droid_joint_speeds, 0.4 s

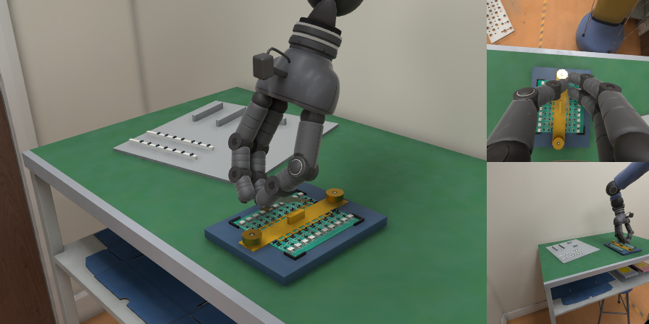R joints 107 25 -136 89 -72 38 42, 714 -264 857, -47 -6 -88, -18 98 3, 0, tips 0 -10 176, 15 9 178, -15 9 178. Torso joints 686. Camera 390 -819 1189, 43 80 -41, 87 -50 -5

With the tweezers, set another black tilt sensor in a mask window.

[-0.04, -0.12, -0.07, -0.17, -0.12, 0.19, -0.16, 1.00, 0.000, 0.000, 0.000, 0.000, 0.000, 0.000, 0.000, 0.000, 0.000, 0.000]
